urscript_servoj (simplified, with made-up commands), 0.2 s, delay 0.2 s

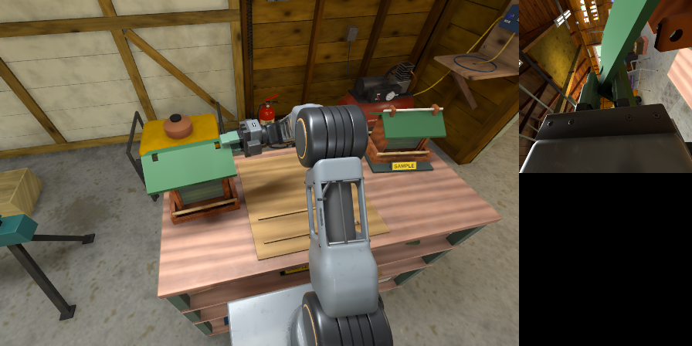R joints 6 41 92 83 97 -43, 545 138 1150, -8 100 -1, 0 -1 -100, 21. Torso joints 574. Base. Head -12 48. Camera 17 150 1600, 65 -14 -74, -21 -98 0
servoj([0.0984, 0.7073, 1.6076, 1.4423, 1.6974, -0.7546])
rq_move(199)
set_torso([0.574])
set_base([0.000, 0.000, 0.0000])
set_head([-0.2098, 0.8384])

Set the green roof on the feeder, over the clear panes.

servoj([0.0958, 0.9147, 1.3689, 1.4585, 1.7022, -0.7234])
rq_move(254)
